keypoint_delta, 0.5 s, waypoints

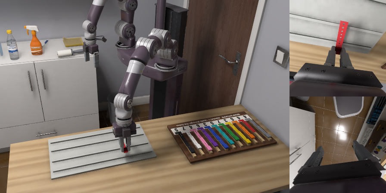R -299 772 1620, -1 100 0, 65 0 -76, 94. L -57 882 978, 4 98 -18, 95 1 31, 19. Base. Camera 950, 2 53 85, 100 -3 0

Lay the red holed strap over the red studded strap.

R501500500499500500499499500 L691496540485500495521501507 B500500500
